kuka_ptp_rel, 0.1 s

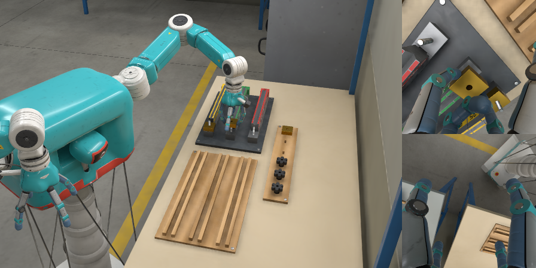R joints 115 81 -76 109 123 -105 -34, 375 -294 1145, 0 -1 -100, 0 100 -1, 126, tips 0 -73 123, 72 0 123, 0 72 123, -72 0 123. L joints 86 121 -92 119 -72 75 -52, 298 522 946, 3 -7 -100, 44 -89 7, 72, tips 0 102 102, 25 0 127, 0 17 79, -25 0 128. Torso joints 385. Base. Camera 1140 -657 1871, -53 63 -56, 77 64 0

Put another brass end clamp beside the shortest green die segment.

L: PTP_REL {A1 -0.22, A2 -0.22, A3 -0.21, A4 -0.09, A5 -0.15, A6 -0.42, A7 0.01}
